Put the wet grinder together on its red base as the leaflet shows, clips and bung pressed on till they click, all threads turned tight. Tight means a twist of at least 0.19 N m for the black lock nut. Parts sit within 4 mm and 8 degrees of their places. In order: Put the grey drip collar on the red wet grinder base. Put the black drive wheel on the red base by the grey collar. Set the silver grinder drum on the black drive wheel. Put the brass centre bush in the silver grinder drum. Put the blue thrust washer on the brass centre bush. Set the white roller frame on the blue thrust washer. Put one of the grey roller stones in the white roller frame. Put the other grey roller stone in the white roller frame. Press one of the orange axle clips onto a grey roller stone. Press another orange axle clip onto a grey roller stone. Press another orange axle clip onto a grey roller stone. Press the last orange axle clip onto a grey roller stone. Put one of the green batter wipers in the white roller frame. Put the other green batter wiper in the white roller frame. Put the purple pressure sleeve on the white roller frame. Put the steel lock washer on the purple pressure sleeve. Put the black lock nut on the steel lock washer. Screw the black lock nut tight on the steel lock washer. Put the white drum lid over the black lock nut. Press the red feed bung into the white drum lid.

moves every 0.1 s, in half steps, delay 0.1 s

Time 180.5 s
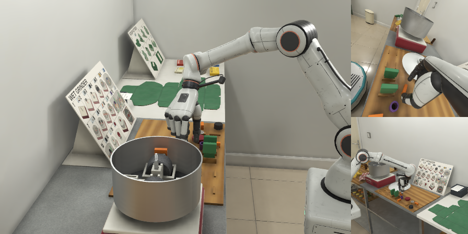C524 R517674583515599491449500414028t521532677i522601678m508562605r486557594l470556584e595572559

hold
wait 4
R502508501
R502520501
R501526498
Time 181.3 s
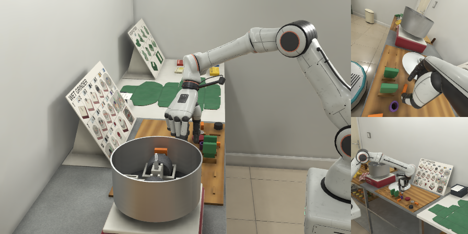C524 R517677583515599491449500414028t521532677i522601678m508562605r486557594l470556584e594573560

R501526498500498500500
R503522499
R503514499
R503506499
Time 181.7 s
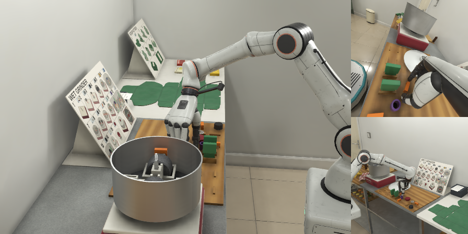C524 R517682583515598491449500414028t521532677i522601678m508562605r486557594l470556584e593574561

hold
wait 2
Rt500506500i499496500
hold
Rt500506500i500495500
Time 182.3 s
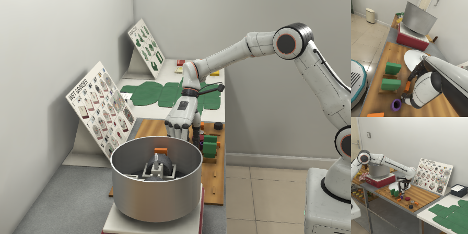C524 R517682583515599491449500414024t521535677i522599678m508561605r486557594l470556584e593574561

Rt500505500i500495500
Rt500505500i500495500
Rt500505500i500495500
Rt500503499i500496499r500500499
